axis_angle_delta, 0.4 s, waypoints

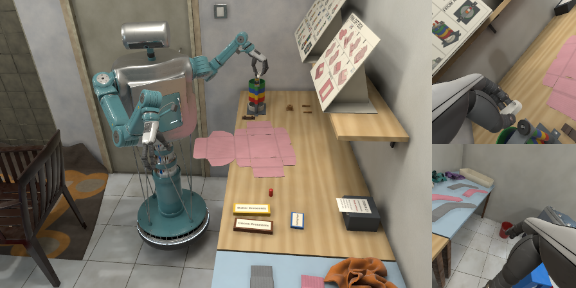R 611 -133 284, 22 21 -95, 72 -69 2, 96, tips 15 -17 120, 21 110 123, 4 111 122. L 1 629 271, 2 2 -100, -68 -74 -3, 15, tips 15 -30 124, 24 -60 126, 6 -60 125. Base. Camera 1668 -328 988, -79 31 -53, 39 92 -5

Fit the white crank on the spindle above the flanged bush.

right position: 0.1 0.0 -0.1; rotation: 0.56 -0.76 -0.35 0.8; thumb: -0.1 -0.1 -0.1; index: 0.0 0.1 -0.2; middle: 0.0 0.0 0.0
left position: -5.6 1.8 -1.4; rotation: 0.06 0.02 1.00 8.4; gripper: 0.1; thumb: 0.0 -1.1 -0.3; index: -0.1 0.6 -0.2; middle: 0.0 0.5 -0.2
base: 0.0 0.1 0.0
